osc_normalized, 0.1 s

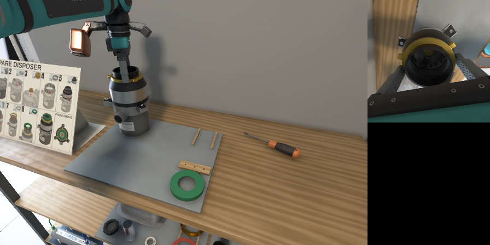R 706 42 243, 0 0 -100, -89 -46 0, 108. Base. Camera 146 -328 461, 80 23 -55, 28 -96 0

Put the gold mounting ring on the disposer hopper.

[0.001, -0.002, 0.015, 0.000, 0.000, 0.000, -0.98, 0.000, 0.000, 0.000]
